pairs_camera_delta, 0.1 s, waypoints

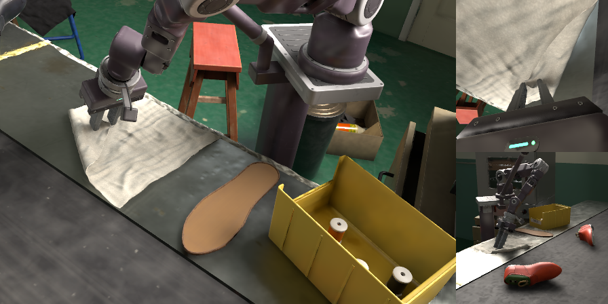R -258 -65 943, -39 41 83, -79 33 -53, 28. Camera 1380, 11 -76 -64

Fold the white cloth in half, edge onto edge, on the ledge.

position x=-2 y=+1 z=-2 rotation rx=-0.2 ry=+0.0 rz=-0.3 grip=-13
